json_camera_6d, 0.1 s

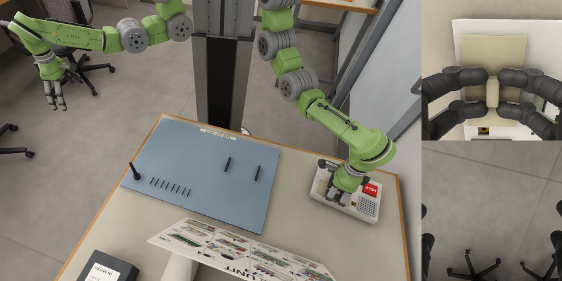R -539 -178 930, 1 61 80, -8 79 -60, 126, tips 18 -74 147, 18 74 147, -18 74 147, -18 -74 147. L 401 172 805, 1 61 79, 48 -70 53, 7, tips 18 12 128, 18 -11 128, -18 -11 129, -18 13 129. Base. Camera 1579, 0 -60 -80
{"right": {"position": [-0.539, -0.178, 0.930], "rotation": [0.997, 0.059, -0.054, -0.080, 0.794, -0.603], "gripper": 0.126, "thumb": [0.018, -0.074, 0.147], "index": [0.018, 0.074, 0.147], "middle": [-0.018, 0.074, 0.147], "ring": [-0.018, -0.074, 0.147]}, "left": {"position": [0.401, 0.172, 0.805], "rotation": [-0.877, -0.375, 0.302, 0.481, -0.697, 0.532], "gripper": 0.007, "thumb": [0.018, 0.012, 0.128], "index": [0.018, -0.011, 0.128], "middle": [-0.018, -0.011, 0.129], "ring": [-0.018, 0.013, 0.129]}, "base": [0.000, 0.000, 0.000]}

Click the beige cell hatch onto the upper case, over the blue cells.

{"right": {"position": [-0.538, -0.177, 0.929], "rotation": [0.997, 0.060, -0.052, -0.080, 0.795, -0.601], "gripper": 0.126, "thumb": [0.018, -0.074, 0.147], "index": [0.018, 0.074, 0.147], "middle": [-0.018, 0.074, 0.147], "ring": [-0.018, -0.074, 0.147]}, "left": {"position": [0.400, 0.178, 0.816], "rotation": [-0.877, -0.382, 0.291, 0.480, -0.701, 0.527], "gripper": 0.000, "thumb": [0.018, 0.008, 0.128], "index": [0.018, -0.005, 0.127], "middle": [-0.018, -0.003, 0.126], "ring": [-0.018, 0.004, 0.126]}, "base": [0.000, 0.000, 0.000]}
